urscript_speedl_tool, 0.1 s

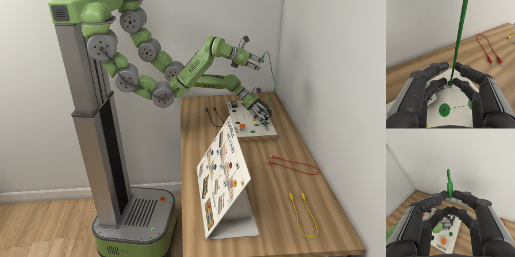R 271 578 1520, 80 47 38, 43 1 -90, 6, tips 18 -11 146, 18 11 146, -18 5 145, -18 -6 145. L 337 881 1555, 67 56 -50, -55 -8 -83, 8, tips 18 13 146, 18 -11 147, -18 -15 146, -18 12 147. Base. Camera 980, -2 51 86, 100 5 0

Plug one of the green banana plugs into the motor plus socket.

speedl(in_tool([0.000, 0.000, 0.000, 0.00, 0.00, 0.00]), a=5) # right
rq_move(255) # right
set_thumb([0.000, 0.000, 0.000]) # right
set_index([0.000, 0.000, 0.000]) # right
set_middle([0.000, 0.000, 0.000]) # right
set_ring([0.000, 0.000, 0.000]) # right
speedl(in_tool([0.000, 0.000, 0.000, 0.00, 0.00, 0.00]), a=5) # left
rq_move(247) # left
set_thumb([0.000, 0.000, 0.000]) # left
set_index([0.000, 0.000, 0.000]) # left
set_middle([0.000, 0.011, 0.010]) # left
set_ring([0.000, 0.000, 0.000]) # left
set_base([0.000, 0.000, 0.00])
